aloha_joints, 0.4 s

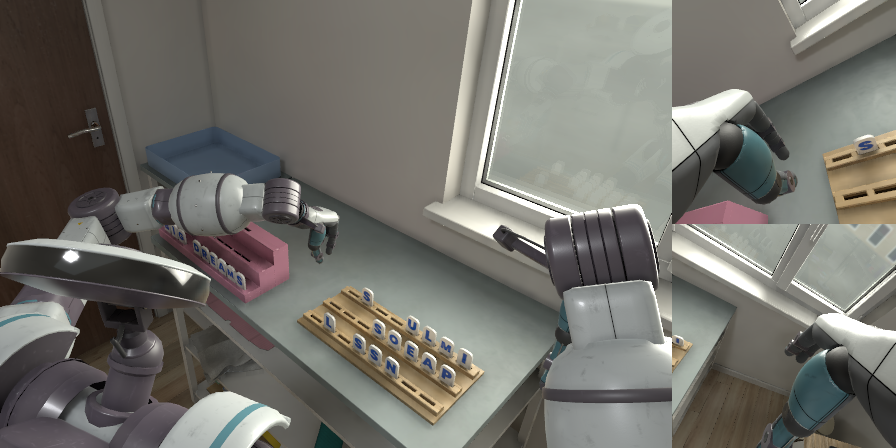R joints 110 107 -20 119 95 -108 43, 379 -579 1248, 1 0 -100, 87 -50 1, 119, tips 21 -14 152, 30 130 154, 6 130 155. L joints 127 33 -79 110 55 -84 67, 782 -12 975, 10 -1 -100, -99 14 -10, 8, tips 21 -38 153, 24 -78 155, 9 -55 93. Torso joints 281. Camera -183 -473 1738, 77 34 -53, 41 -91 1
[2.223, 0.577, -1.384, 1.916, 0.966, -1.468, 1.175, 0.06, 0.021, -0.038, 0.153, 0.024, -0.078, 0.155, 0.009, -0.055, 0.093, 1.924, 1.873, -0.353, 2.076, 1.662, -1.883, 0.742, 1.00, 0.021, -0.014, 0.152, 0.030, 0.130, 0.154, 0.006, 0.130, 0.155, 0.281]

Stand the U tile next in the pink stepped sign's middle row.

[2.209, 0.346, -1.430, 1.837, 0.892, -1.528, 1.314, 0.06, 0.021, -0.038, 0.153, 0.024, -0.078, 0.155, 0.009, -0.055, 0.093, 1.928, 1.875, -0.359, 2.076, 1.664, -1.879, 0.742, 1.00, 0.021, -0.014, 0.152, 0.030, 0.130, 0.154, 0.006, 0.130, 0.155, 0.281]
